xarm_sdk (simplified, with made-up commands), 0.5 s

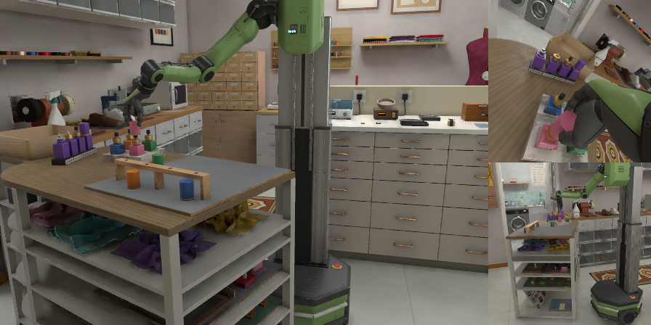R 447 -586 1039, 1 0 -100, -36 -93 0, 32, tips 15 23 124, 24 70 125, 6 70 125, -10 43 56. Base. Camera 1882 244 1260, -94 -26 -24, -26 97 -2
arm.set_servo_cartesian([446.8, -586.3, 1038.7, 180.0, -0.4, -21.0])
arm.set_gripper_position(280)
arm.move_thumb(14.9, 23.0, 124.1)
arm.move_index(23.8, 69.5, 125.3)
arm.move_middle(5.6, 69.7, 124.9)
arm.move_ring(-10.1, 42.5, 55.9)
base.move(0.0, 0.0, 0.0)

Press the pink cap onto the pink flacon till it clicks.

arm.set_servo_cartesian([446.3, -585.8, 1020.1, 180.0, -0.3, -17.4])
arm.set_gripper_position(148)
arm.move_thumb(17.3, 50.3, 115.9)
arm.move_index(21.8, 54.1, 121.2)
arm.move_middle(5.4, 56.3, 120.0)
arm.move_ring(-10.1, 42.6, 55.8)
